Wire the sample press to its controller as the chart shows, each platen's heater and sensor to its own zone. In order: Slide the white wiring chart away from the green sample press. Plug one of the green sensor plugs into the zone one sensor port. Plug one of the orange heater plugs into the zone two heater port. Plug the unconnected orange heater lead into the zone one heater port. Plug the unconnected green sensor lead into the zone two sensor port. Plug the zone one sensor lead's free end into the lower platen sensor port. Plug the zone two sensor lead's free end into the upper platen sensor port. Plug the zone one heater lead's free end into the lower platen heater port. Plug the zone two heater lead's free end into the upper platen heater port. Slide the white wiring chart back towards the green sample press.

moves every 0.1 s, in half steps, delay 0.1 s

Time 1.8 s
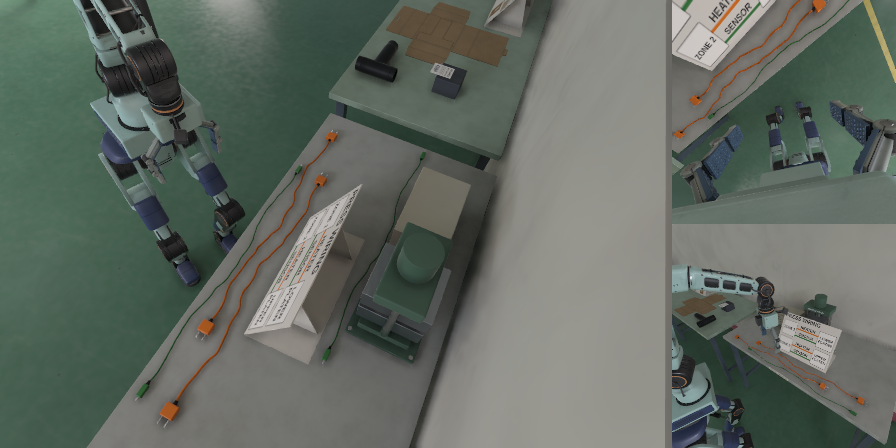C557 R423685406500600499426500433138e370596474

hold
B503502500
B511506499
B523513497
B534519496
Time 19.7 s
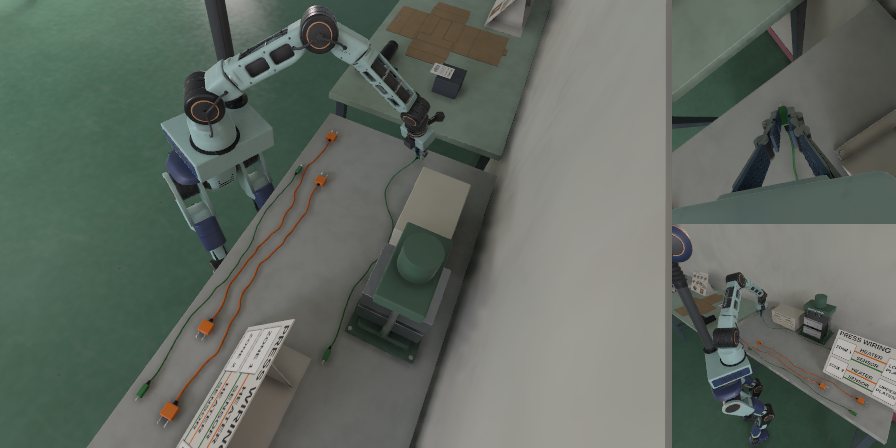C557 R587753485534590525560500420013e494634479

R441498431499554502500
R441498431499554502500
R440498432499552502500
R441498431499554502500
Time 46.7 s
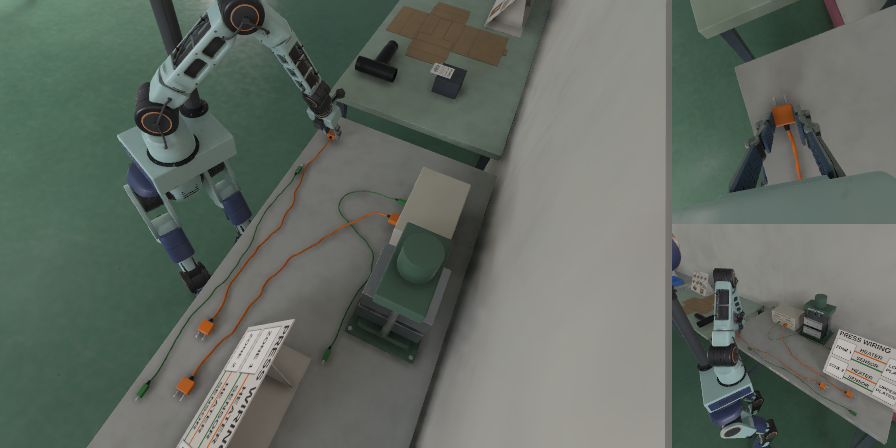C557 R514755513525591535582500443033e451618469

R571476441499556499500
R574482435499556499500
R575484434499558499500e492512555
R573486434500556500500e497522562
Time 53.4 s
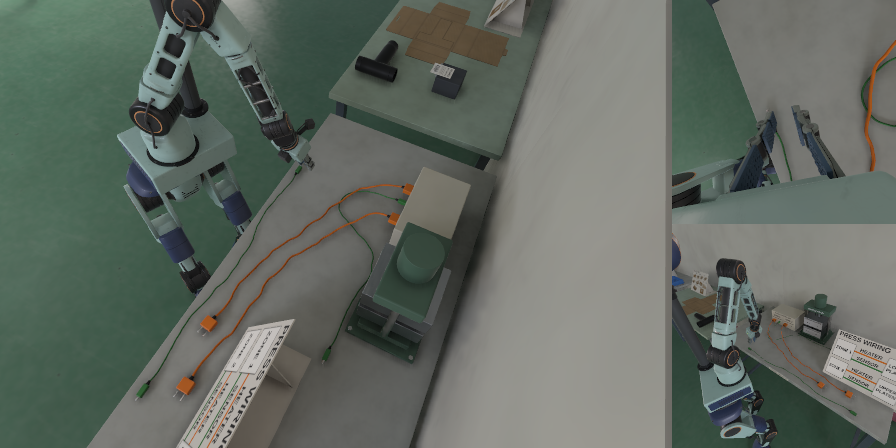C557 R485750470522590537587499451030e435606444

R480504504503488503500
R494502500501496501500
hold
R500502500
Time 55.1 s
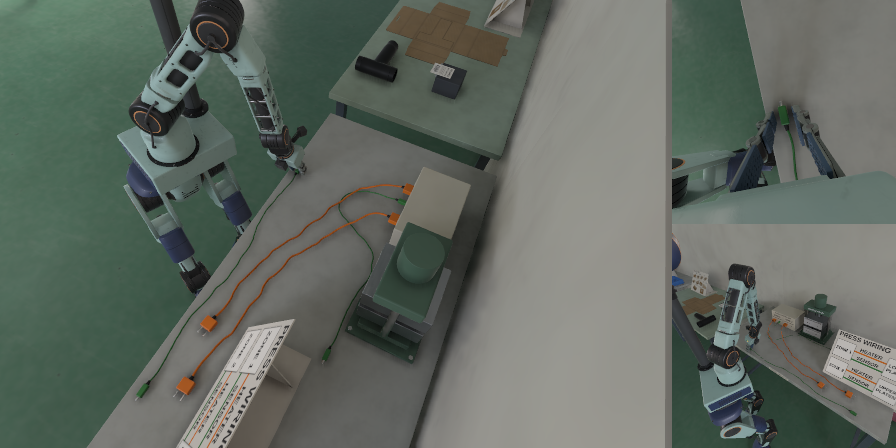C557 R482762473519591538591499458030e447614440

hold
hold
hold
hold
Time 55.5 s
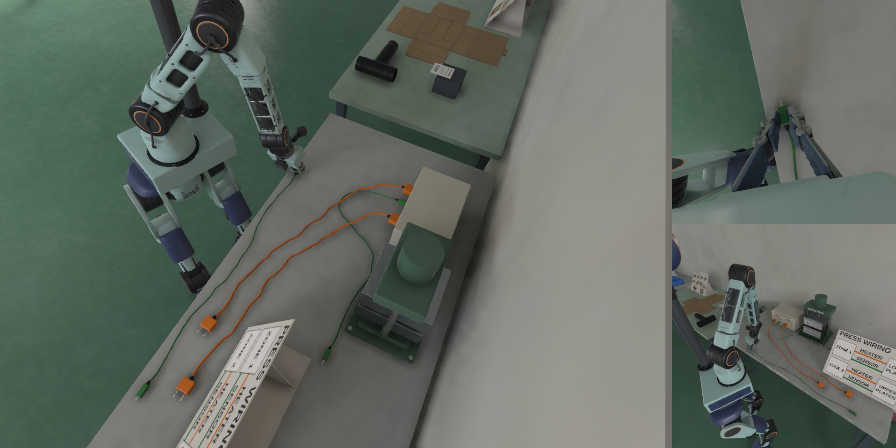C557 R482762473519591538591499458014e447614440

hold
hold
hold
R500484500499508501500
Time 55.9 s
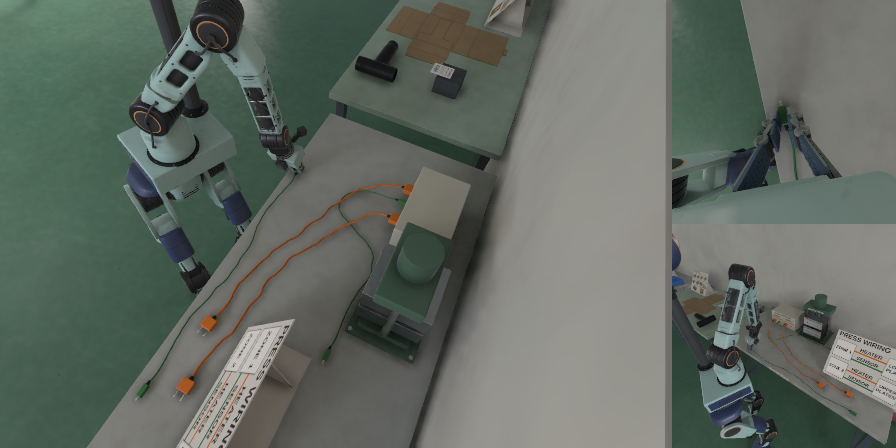C557 R482762473519591538591499458013e447614440

R504470496496518504500
R516458482492532506500
R536456465489544506500
R556464443489552509500
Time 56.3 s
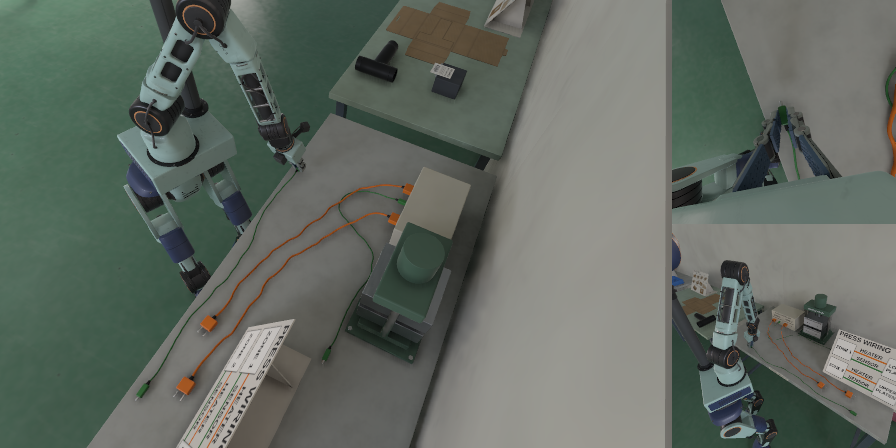C557 R486754469523593529579500439013e438607446

R572478428490556510500e498496558
R581484419492558509500e513508556
R579484421495558506500e521514547
R578484419497558503500e527518536
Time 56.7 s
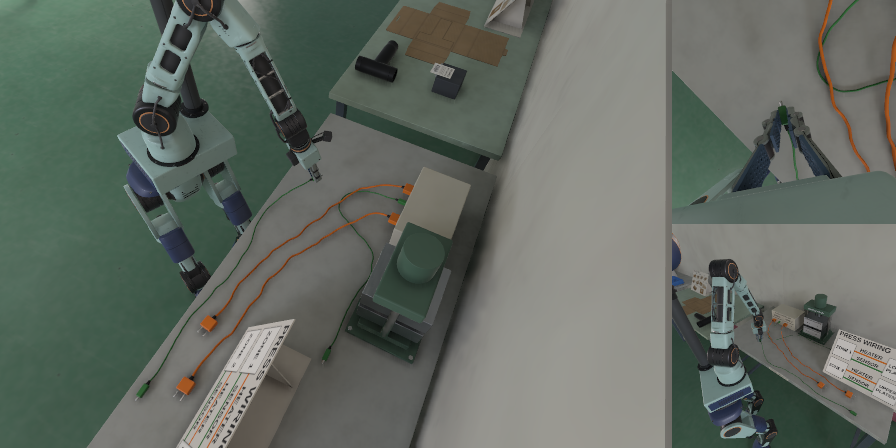C557 R502749453525596514547501412013e440608457

R578486419499558499500e531522529
R581488419498560496500
R579488421498558493500
R578494422500556489500
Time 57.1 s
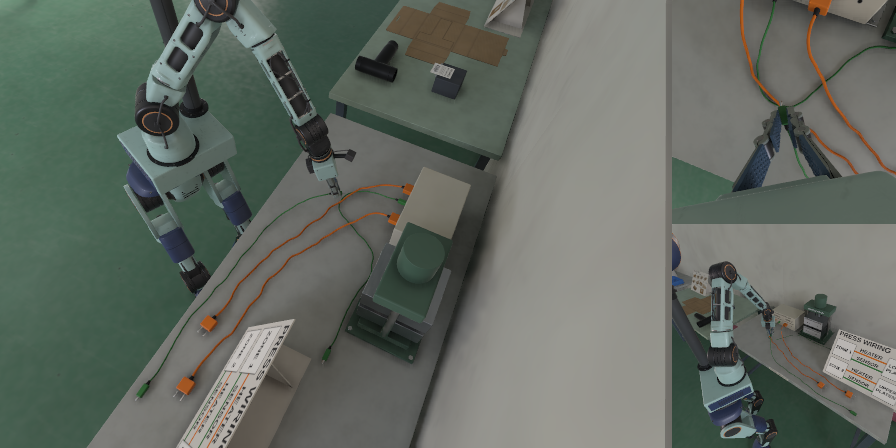C557 R519747435530595502506500400013e447614462

R576500421499558486500
R579514421498558485500
R581526425495552485500e557562523
R576528436495538487500
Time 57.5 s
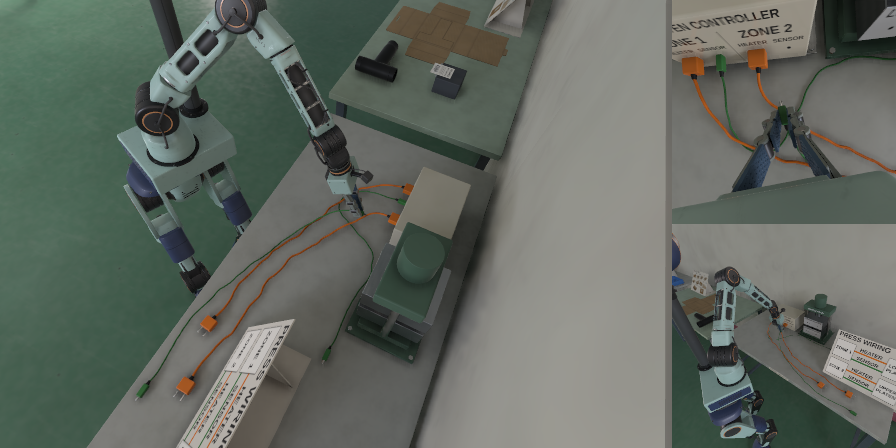C557 R536749418537592487466500406013e458625465

R569522452495522490500
R554512466497510494500
R536508482
R518504492
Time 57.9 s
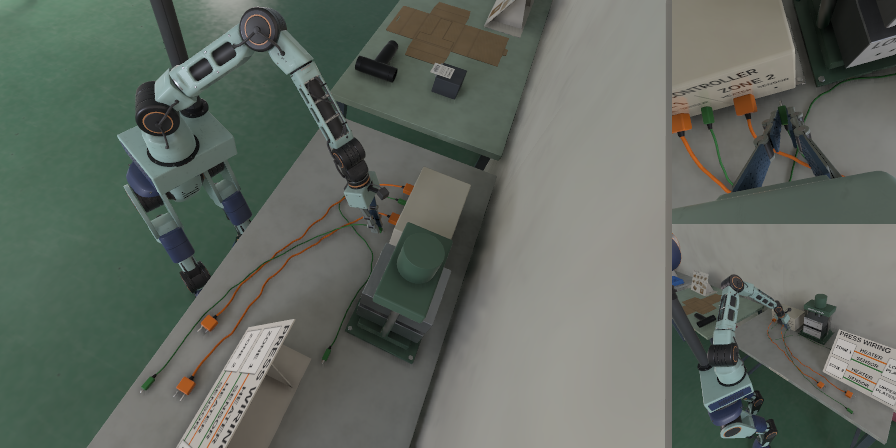C557 R548752410538590481456500410013e466635466

R506502497
hold
hold
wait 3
R506500500
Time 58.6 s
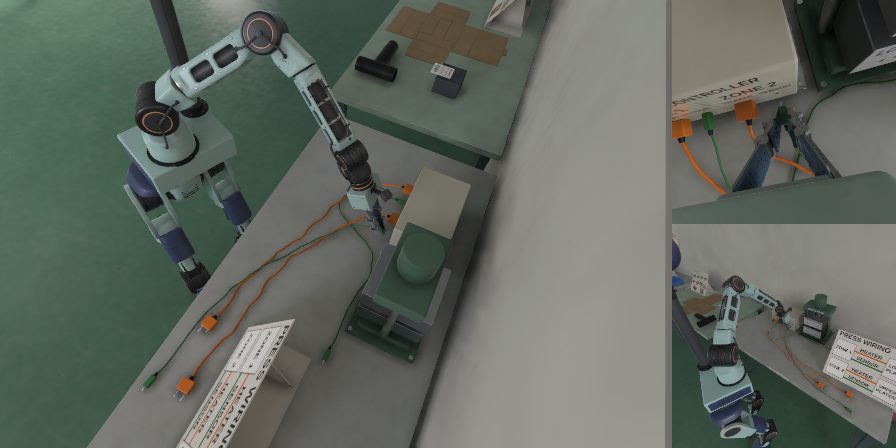C557 R548752410539590481457500410013e466635465

R513498498
R518498495
R518500492
R519502491
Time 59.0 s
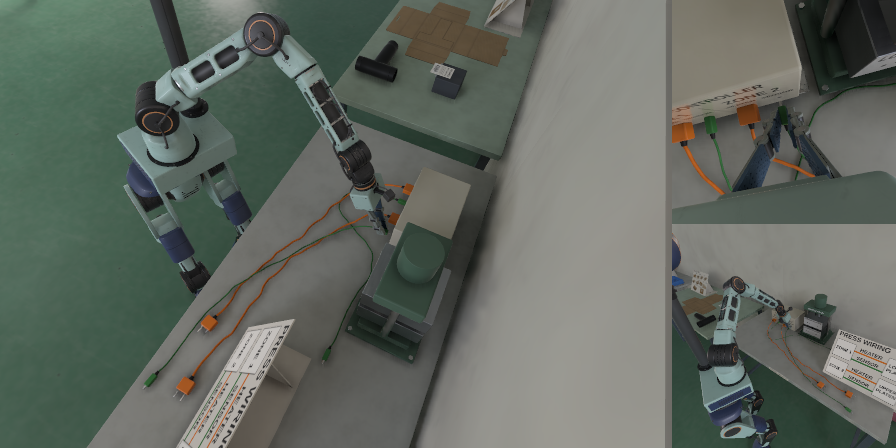C557 R551752409539590481457500410013e468638465

R518500492
R521500492
R524500489
R522500491
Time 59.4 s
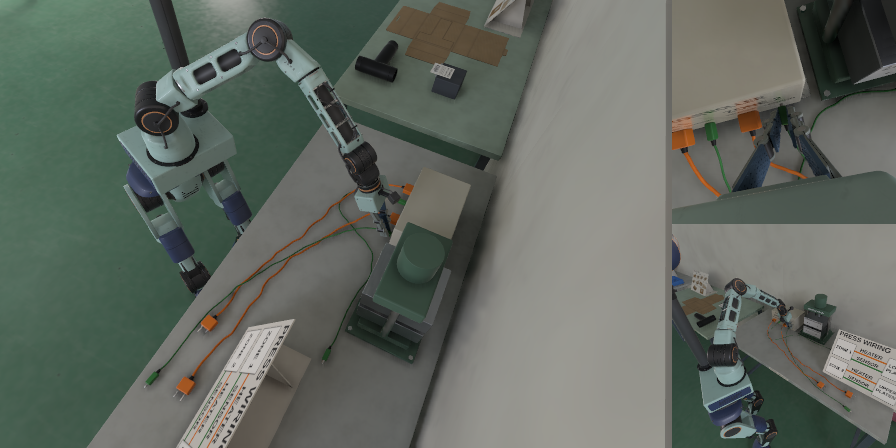C557 R554752408537591482456500410013e470640465

hold
R508500497
R501500501
R499500501
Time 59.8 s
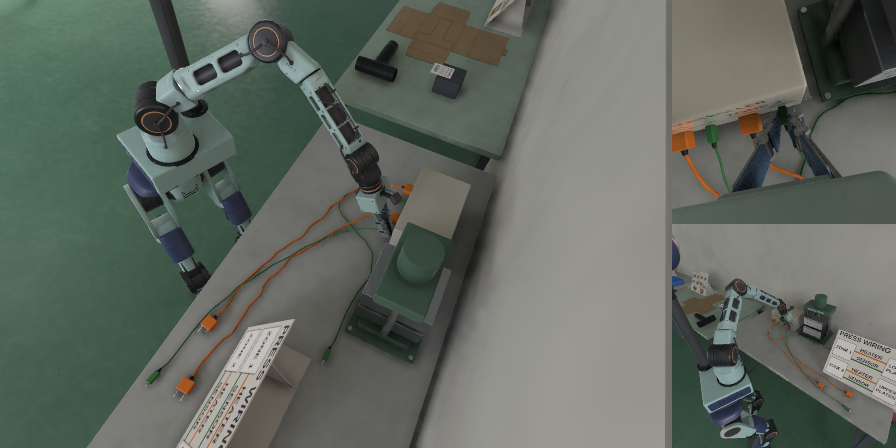C557 R554752408538591482457500410013e469639465

R497498503
hold
hold
hold
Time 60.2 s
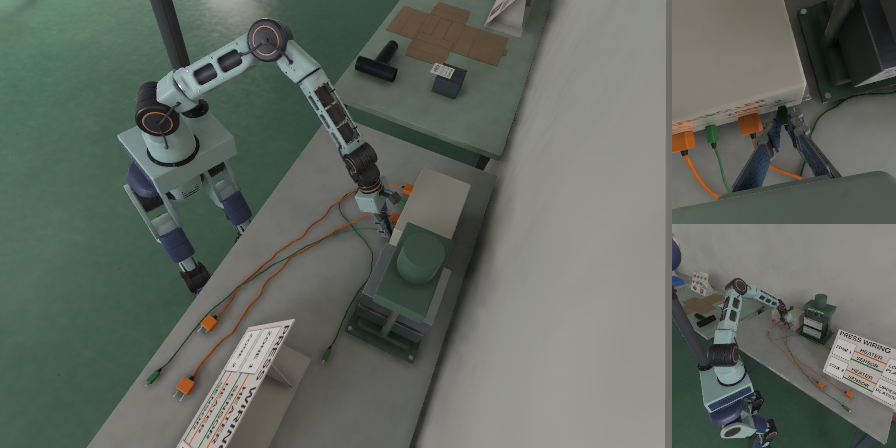C557 R554752408539590481456500410013e469639465

R500498500
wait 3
R499500501500500500516
hold
hold
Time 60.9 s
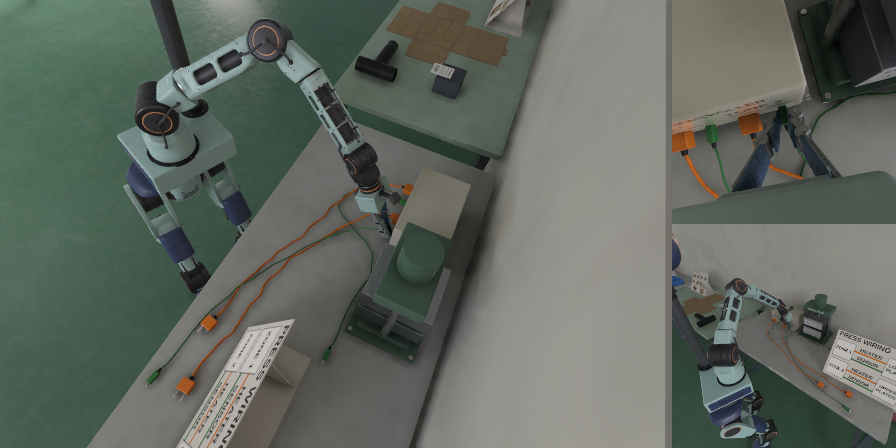C557 R554752408539590481457500410022e469639464

R500500500
hold
hold
R494486503
R486472506
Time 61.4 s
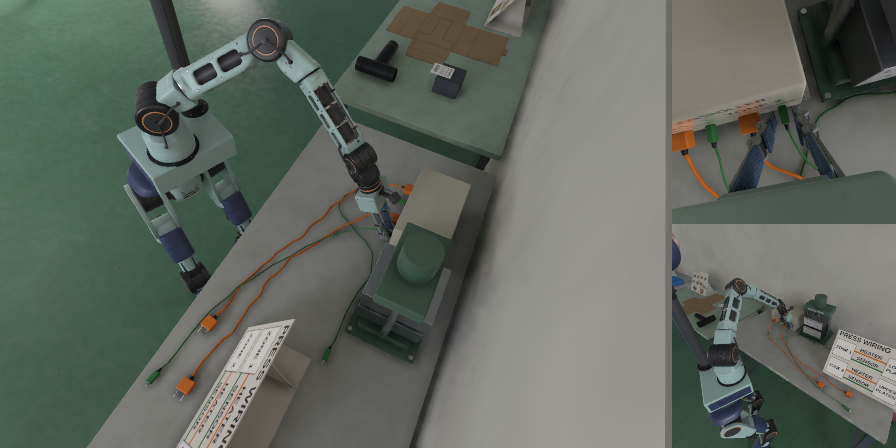C557 R554751408539590481457500410029e468638465

R474460498500506500500
R463460482500514500500
R449478452501526499500
R436498424501538499500
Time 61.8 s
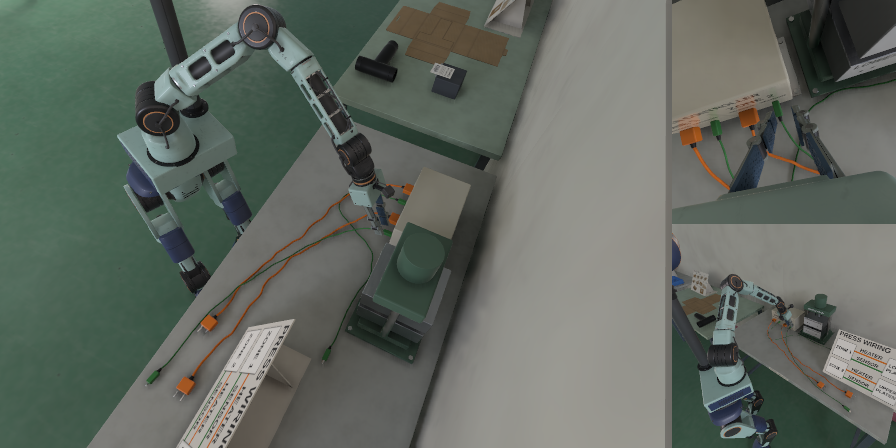C557 R546744404537590478447501415029e464632466

R427510408503548500500e507508498
R423510401503552500500e513518498
R428510398501552499500e518524492
R432510391500552500500e526534484
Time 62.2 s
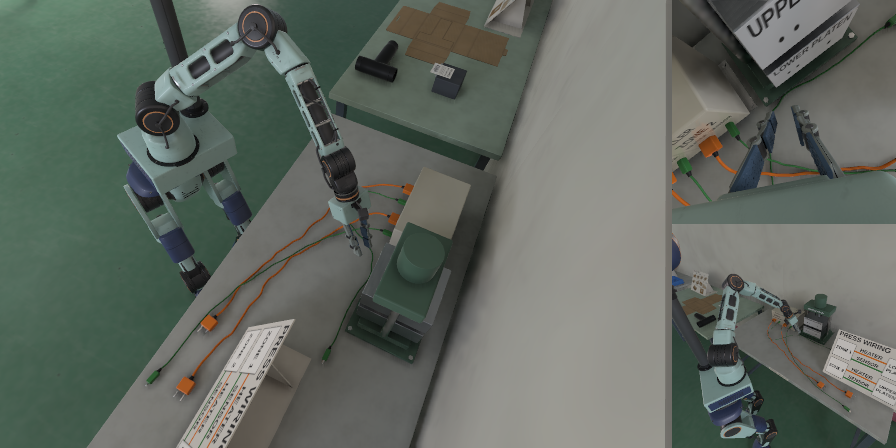C557 R530746383528590467420503440029e466634464

R444510387500552500500e532546478
R451510386500552497500e536556468
R455512381500552497500
R460510378500552497500
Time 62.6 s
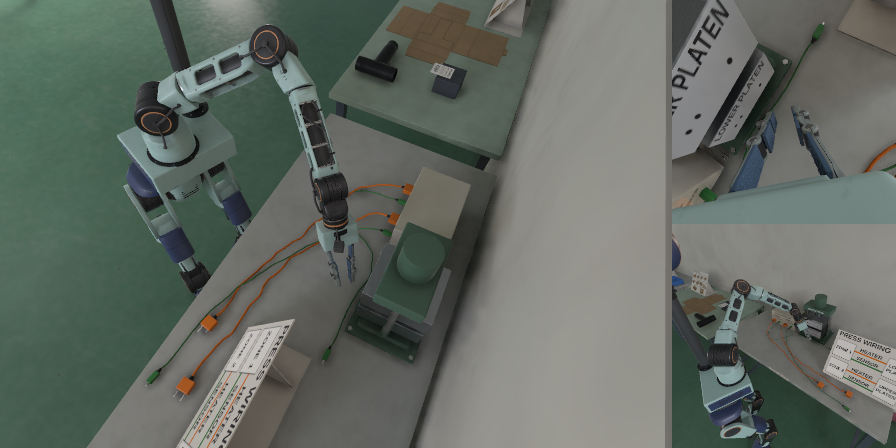C557 R518748358515590460403505475029e473645457

R469510378499552499500
R473508379499552499500
R479510388498548496500
R482508396498542496500e505570415
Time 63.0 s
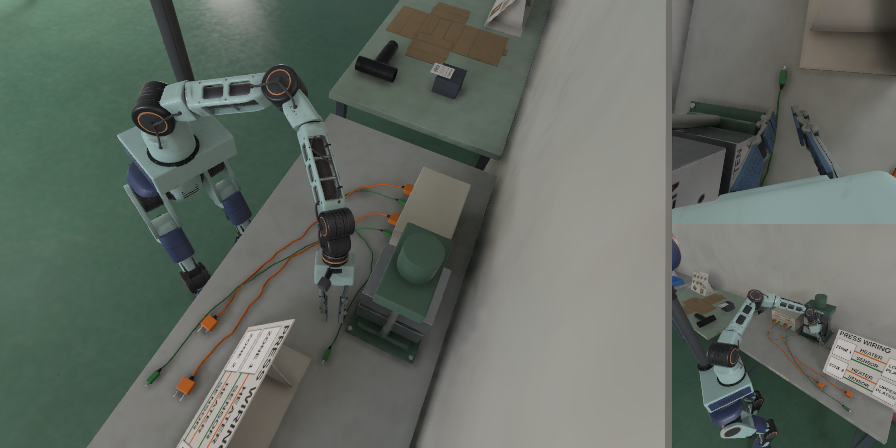C557 R512750332499590457401506514029e478662439

R488506428499530499500
R493504455499518499500
R496500480497508497500
hold
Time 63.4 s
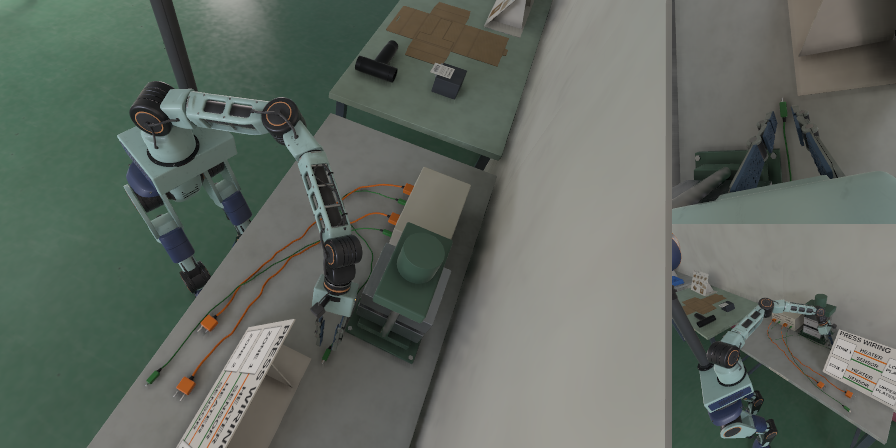C557 R510751321493590457405507529029e478670429

hold
hold
hold
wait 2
R503512494500498500500
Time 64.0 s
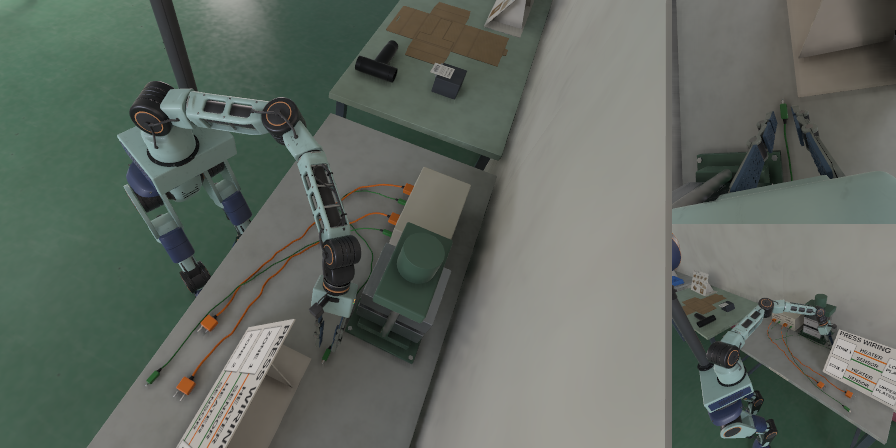C557 R510751321494590457405507529029e478670430

R504524490
R501538487500498500500
R502542489
R501536490
